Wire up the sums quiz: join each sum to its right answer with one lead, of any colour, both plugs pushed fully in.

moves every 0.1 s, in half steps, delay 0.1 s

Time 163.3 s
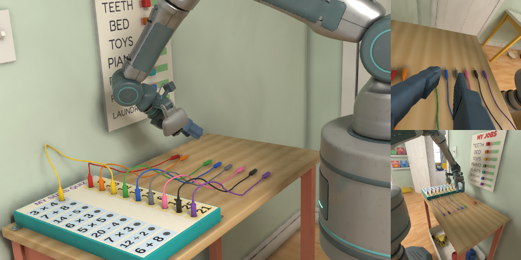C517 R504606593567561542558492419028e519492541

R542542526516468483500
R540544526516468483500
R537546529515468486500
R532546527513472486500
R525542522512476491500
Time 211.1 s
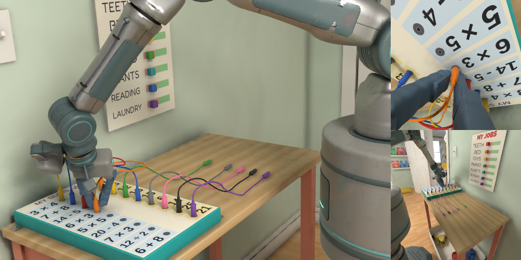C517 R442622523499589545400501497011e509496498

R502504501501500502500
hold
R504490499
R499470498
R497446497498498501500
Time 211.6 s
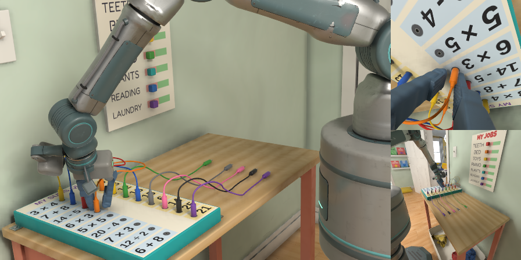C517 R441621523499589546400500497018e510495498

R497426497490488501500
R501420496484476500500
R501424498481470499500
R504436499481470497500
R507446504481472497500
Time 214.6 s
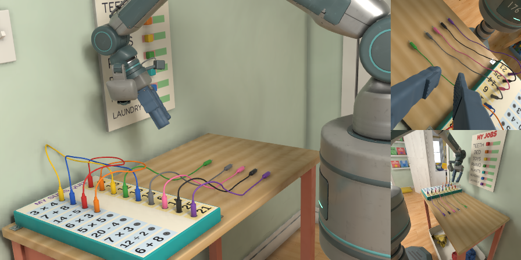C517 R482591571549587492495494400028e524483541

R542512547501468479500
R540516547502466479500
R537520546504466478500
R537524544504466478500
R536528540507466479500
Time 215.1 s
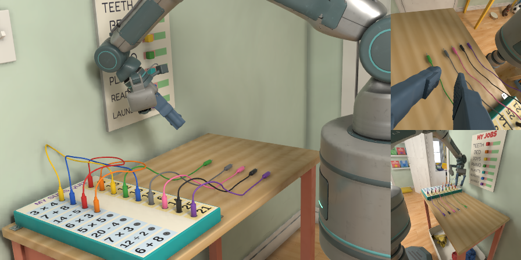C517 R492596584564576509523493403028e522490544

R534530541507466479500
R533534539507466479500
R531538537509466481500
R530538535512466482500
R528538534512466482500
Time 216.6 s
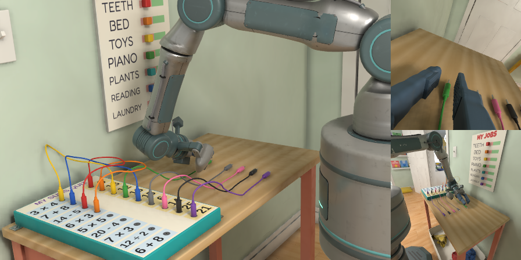C517 R510625610557539572580490441028e512514545

R501496498500498500500
hold
hold
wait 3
R501498496
hold
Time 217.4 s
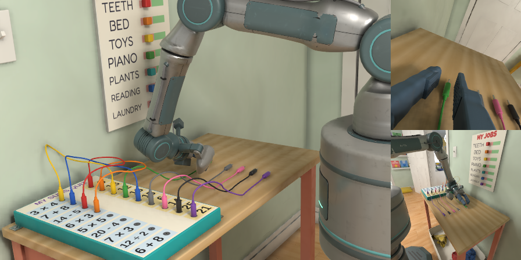C517 R510625610557539573581490442028e512514545

hold
hold
R501500502500498500490
R501506504500496500500
R504514505
R505518505
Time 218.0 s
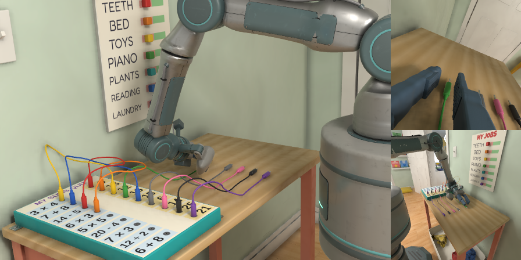C517 R510626610556539573582490443028e512515545

R505516503
R502512499
R501506498
hold
hold
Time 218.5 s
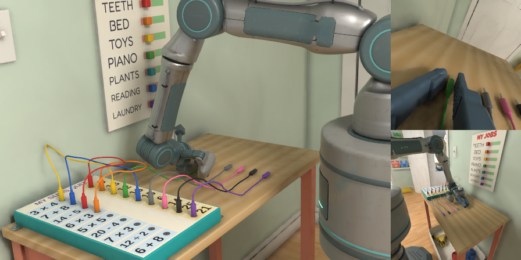C517 R511630611556539574582490443018e512518546

R501498498500500500482
hold
hold
hold
hold
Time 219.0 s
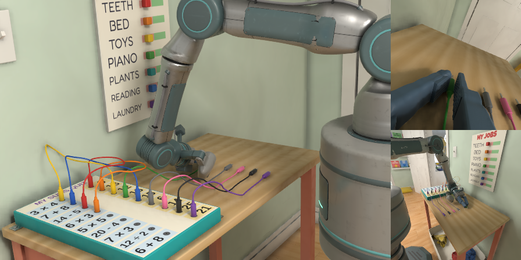C517 R511630611555539574582490443010e512518546

hold
R499478488497506503500
R496460478493514506500
R492444471490522509500
R494444469487530512500
R494444469485534514500
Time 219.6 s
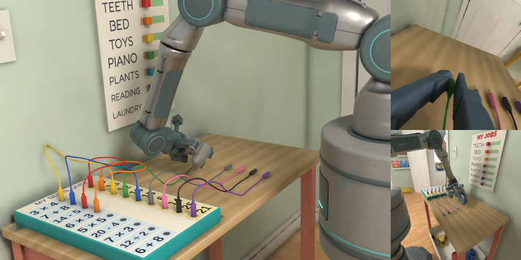C517 R510623607561545565576491436010e513512545

R495444468486536516500
R495444468488536516500
R493444467488536516500
R493444467490534517500
R493444467491534519500
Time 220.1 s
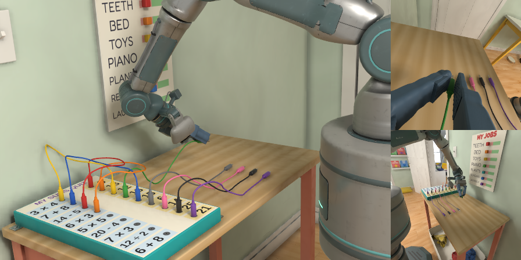C517 R507608598570562536552492415010e519496546

R492446465493534519500
R490446463493536519500
R487448460493536519500
R484450457493534521500
R482456451495534520500
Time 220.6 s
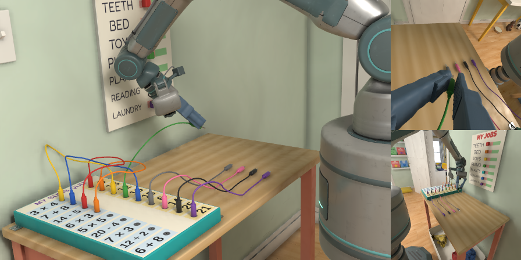C517 R505596590566574513527493404010e525486546

R480460448497534519500
R478466444499534519500
R476470442499534521500
R475476438499534521500
R472480437501534520500
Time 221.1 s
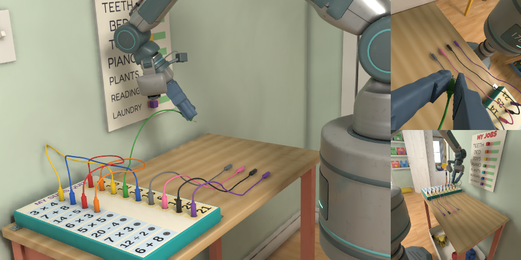C517 R499587576553585494499494400010e531476543

R472486435503534520500
R470488436503536520500
R471490438504534522500
R471492438506534521500
R470494436507534519500
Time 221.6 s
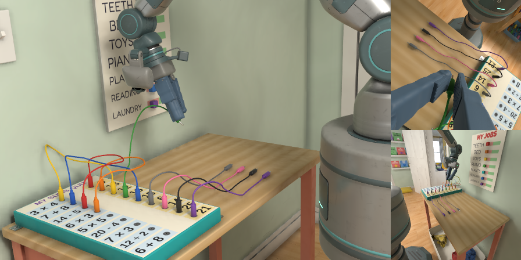C517 R491585560533593484470494405010e537466537

R468494436509534518500
R469496438509534518500
R469498438512534520500
R469500438511534518500
R469502440513534517500
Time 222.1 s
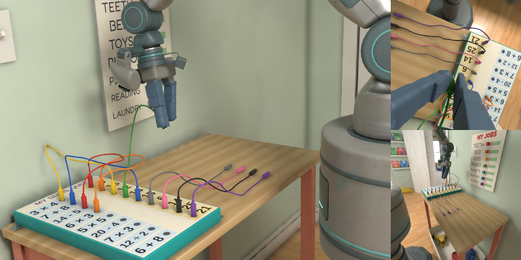C517 R482584544513598486443496418010e542459528

R468504442512534515500
R470506442514532515500
R471506446514530513500
R474506449514528513500
R475506455513526511500
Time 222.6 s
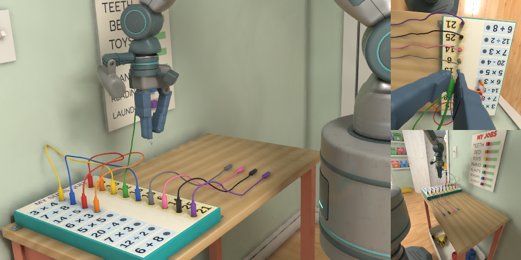C517 R474586530498600497423496437010e543455518

R478506458513524509500
R480506464512524507500
R480506466512522507500
R482506465512522505500
R482506465512522505500
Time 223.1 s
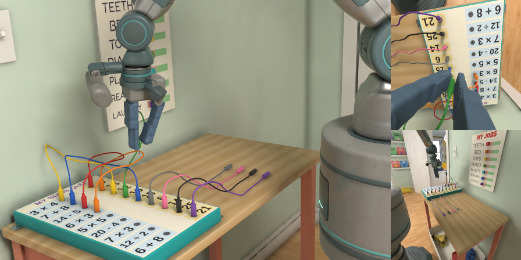C517 R468589519491599509411497454010e541455509

R483508467512522505500
R483512467512522505500
R483516467514522505500
R481520468514522505500
R481526470516524504500
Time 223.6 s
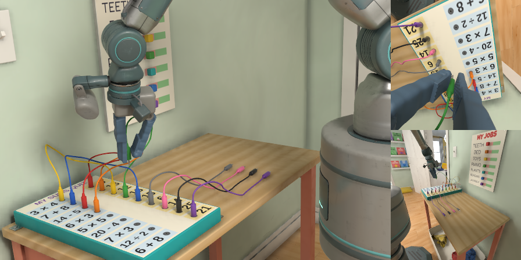C517 R463592511491597522404497472010e536459501

R485536475516528504500
R487552481518530504500
R489566489517528502500
R492574492513520501500
R496570495
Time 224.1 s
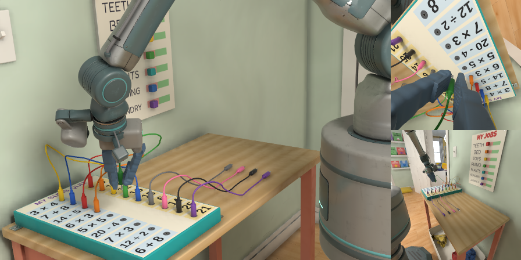C517 R459608505497592539400498496010e522475490

R499554498502502501500
R502536499
R502518499
R502504501498500501500
hold
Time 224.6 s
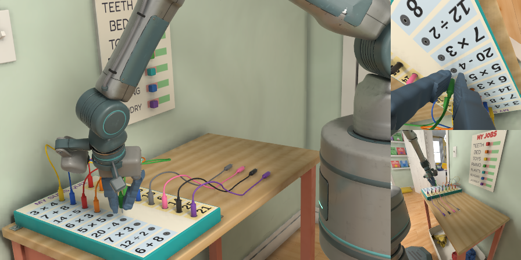C517 R458617504497592540400498497010e518481489

hold
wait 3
R503498503
hold
hold
hold
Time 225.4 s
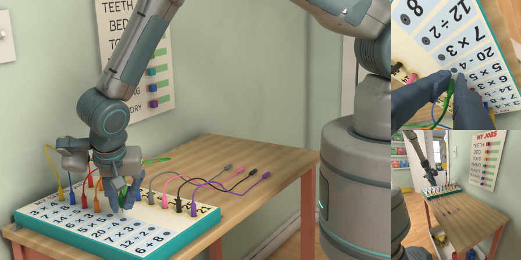C517 R458617505497592539400498497010e518481489

R501508502
R501518502
R501520502
R501512502
R502510501
R502510501
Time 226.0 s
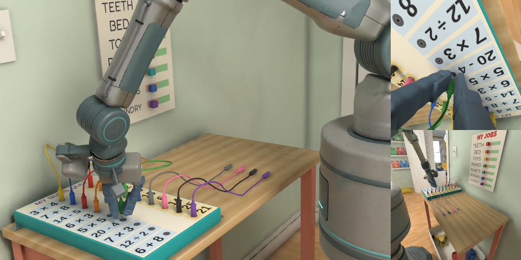C517 R458621505497592539400498497010e517484489

R502508501
hold
hold
hold
R502504499
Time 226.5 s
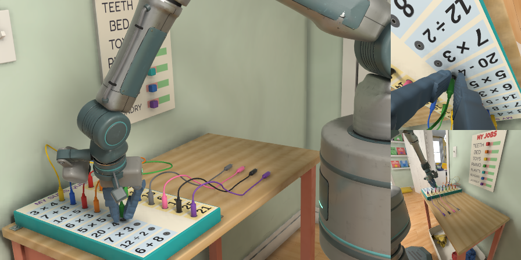C517 R458622505497592540400498497010e516485489

R502510499
hold
hold
R502500499
R502496499498500501510
R502496499498500501507
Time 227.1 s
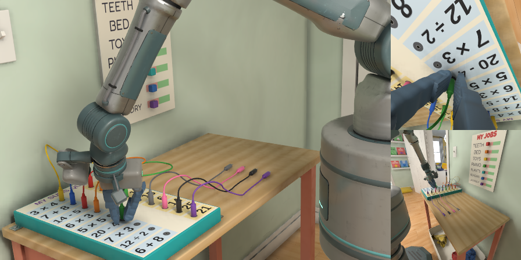C517 R458623505497592540400498497010e515486489

hold
R502496501
R502496506500500500500
R501490520508500498500
R501482535514500496500
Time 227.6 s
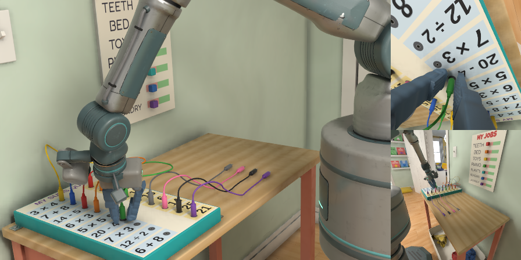C517 R458623505497592540400498497017e515485489

R500484531
R501490520504500499500
hold
R503496503
R502496501500500500483
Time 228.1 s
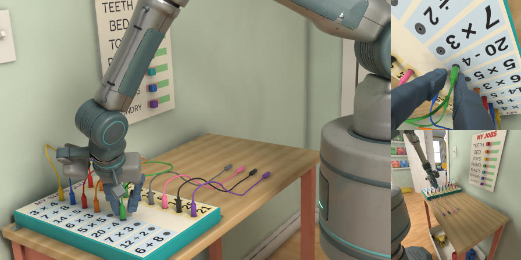C517 R458621511499589545400500497017e515486490

hold
hold
hold
R502498499
R502506499
R502514499
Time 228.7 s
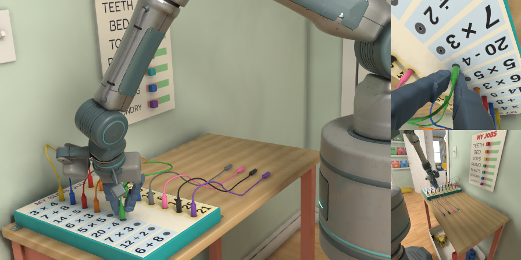C517 R458621511499589545400500497011e515486490

R502522499
R502522501
R502522501
hold
hold
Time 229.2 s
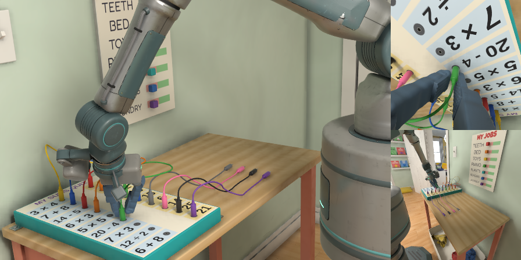C517 R458622511499589545400500497011e514487490

R502512499
R502504499500502500510
R502502499501502502507
R502502499501500502500
hold
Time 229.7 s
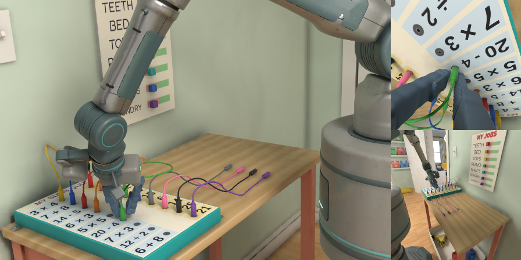C517 R458622511499589545400500498020e515487490

R502492501
R500470500
R499446498498498501500
R499426496492486500500
R498418494484474500500
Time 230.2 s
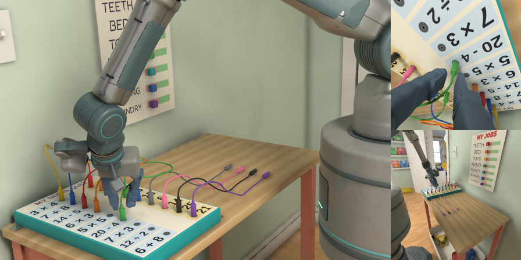C517 R457616510498590544400500496018e517483490

R501424498479470499500
R504436501479470498500
R508448506480470495500
R511452511482472496510
R517458518484476496500
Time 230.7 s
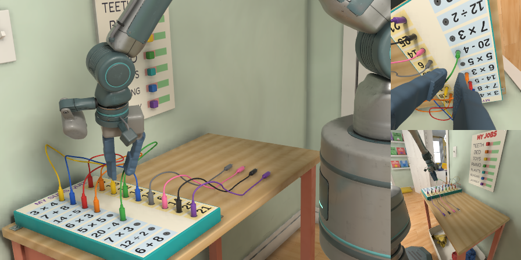C517 R458599510490596527405499470018e528467497

R520466521486476495500
R521474525486476494500
R524480529486476494500
R527484530486478494500
R527488532486478494500
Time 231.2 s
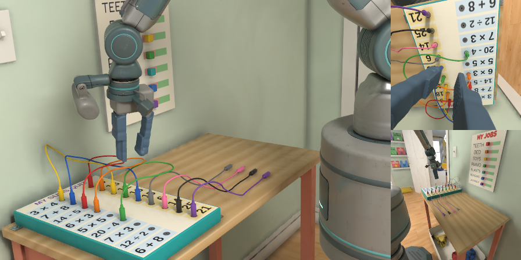C517 R463592516491599512413498450028e536460505

R530494533487476491500
R530496535487474491500
R530496535487472491500
R533498539487472489500
R536498542486470487500
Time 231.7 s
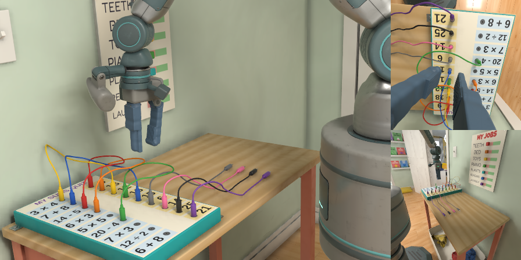C517 R470591525497600499426497433028e539458513

R540498547486468485500
R542498549485466483500
R542498549487466481500
R542498549487464481500
R542498549489464482500
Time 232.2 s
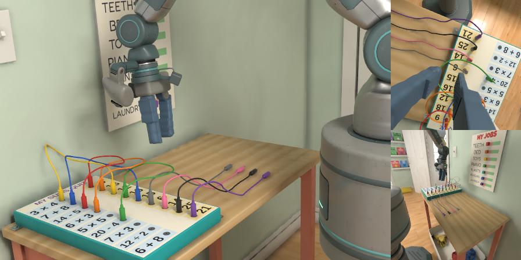C517 R480591537513598488448496415028e538460523

R544498548491466482500
R542496549492466479500
R543496551492466479500
R543498551494466479500
R543498551496464478500
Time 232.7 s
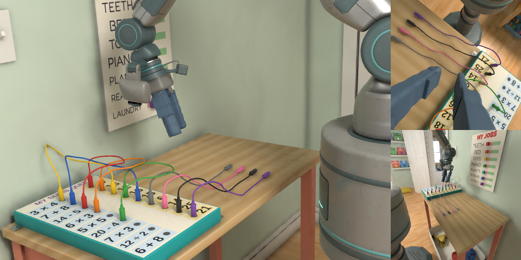C517 R491591550534593486476494403028e535466531

R542500549498464478500
R542502549498466478500
R540506549498466478500
R541510551500464477500
R540514549502464479500
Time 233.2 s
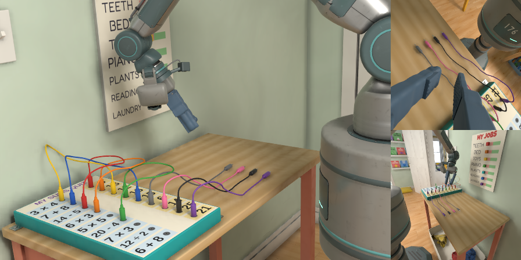C517 R502592565556583499509493401028e530473537

R540518547504466478500
R539522545506466478500
R535528544506464478500
R534532542507464479500
R532536541509464481500
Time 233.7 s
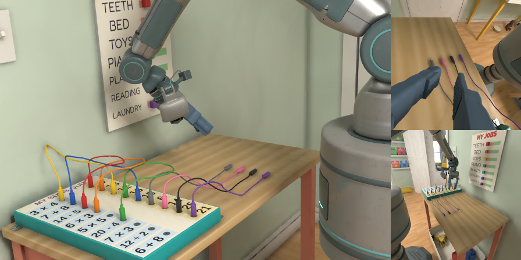C517 R510598576567572519535492407028e526479538

R531536539509466481500
R529538538511466480500
R528540536512464482500
R528540536514464482500
R526540536514464484500
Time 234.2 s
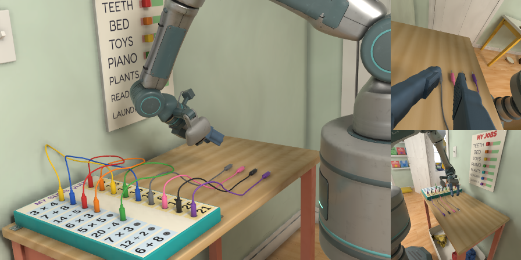C517 R518609587568558546561491421028e520488538

R524544535514464484500
R523544533515466486500
R521542530513470488500
R517538524512474491500
R515534519509482494500
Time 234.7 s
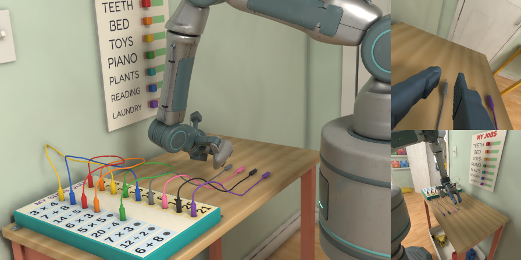C517 R523620596558542570580490440028e514500539

R512528513506490498500
R506516509
hold
hold
hold
hold
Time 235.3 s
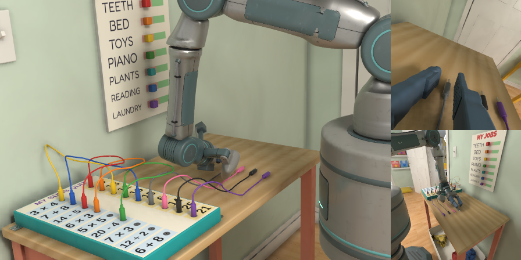C517 R525625598554539575583491445028e512507541

hold
R501498496
hold
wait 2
R502502501500500500490
R504506505
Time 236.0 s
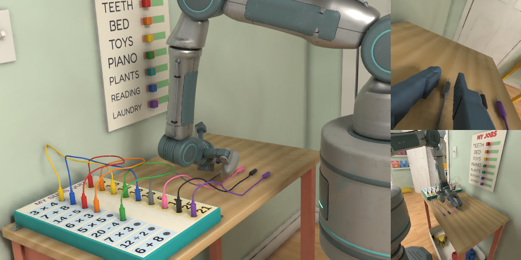C517 R525625598554539575583491445028e512507540

R504514507
R504518505
R502518501
R502512499
R502504499
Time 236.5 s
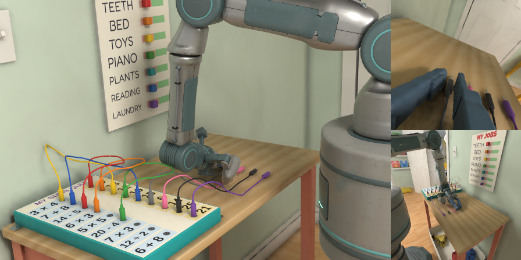C517 R525630599554539575583490445018e512511542

hold
R502498499500500500482
hold
hold
hold
hold
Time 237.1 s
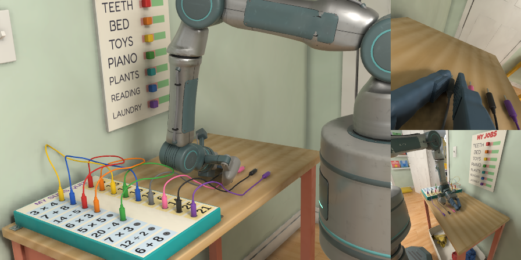C517 R525630599554539575583490445010e512512542

hold
R499478488497506503500
R496460478493512504500
R494446471490522509500
R496444470487530512500
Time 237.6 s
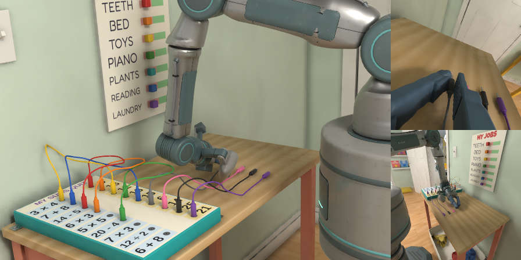C517 R525624596558544569579491439010e513504541

R494442469485536514500
R494444469485536514500
R495446468487536514500
R495446466488536516500
R493444467490536517500
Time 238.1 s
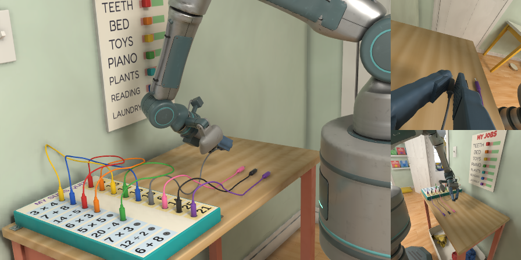C517 R523612589568557545560491421010e519491541

R493444467490534517500
R492446465490534517500
R490448463491534519500
R489450459493536519500
R486452456495536518500
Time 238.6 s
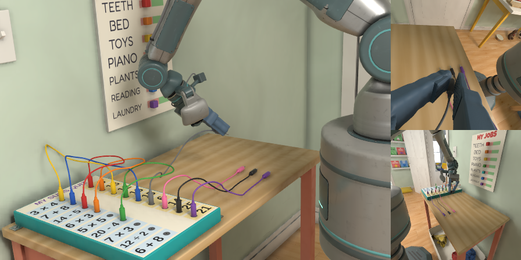C517 R520598580567571519535492407010e528478541

R483456453495534520500
R482460449497534519500
R481466445497536519500
R478470442498536521500
R475476440499534521500
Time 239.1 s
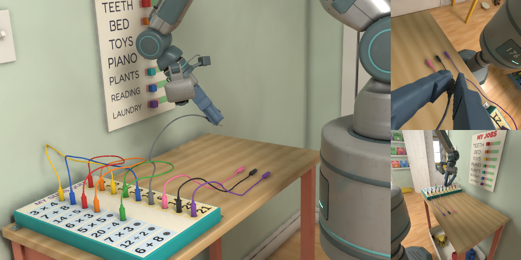C517 R515589568557582497506492400010e537467539

R474480436501534520500
R472486435501534520500
R472488435503534520500
R472490437505534519500
R471492438505534519500
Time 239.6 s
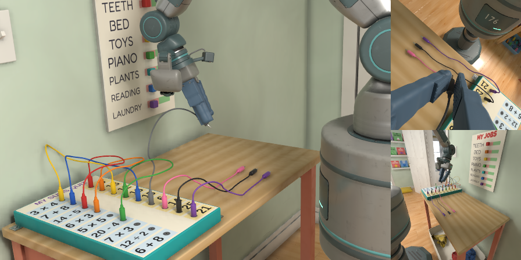C517 R508585552538591485477494403010e544458533

R471494438506534521500
R470494436508534521500
R471496438509534518500
R469498438509534518500
R469502440511534518500
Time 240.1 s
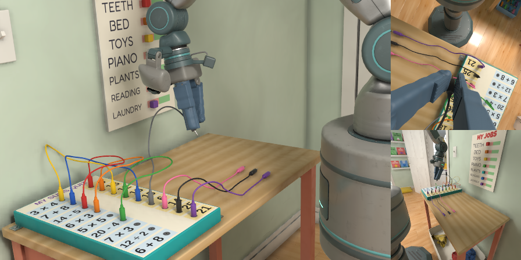C517 R500584536517597484450494413010e550452524

R471502439511534518500
R471504439512534515500
R470504444512532515500
R472506450512530513500
R477506454511526511500
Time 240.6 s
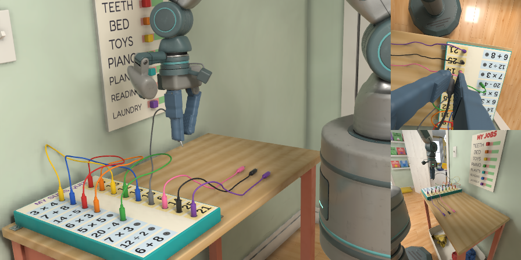C517 R492586521500600492428495431010e553448514

R480506458511524509500
R481504462510522508500
R483504467510522508500
R483504469510520508500
R486504471510518506500
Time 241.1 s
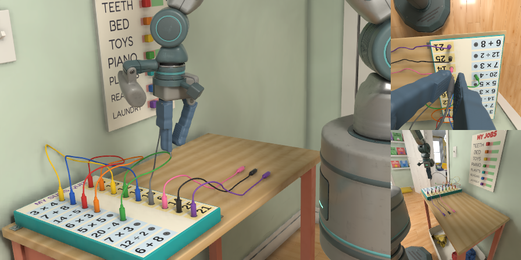C517 R486588511492600503415495447010e552448507

R486504471510518506500
R486506471510520506500
R486506471510520506500
R486508471511520503500
R484510471511520503500
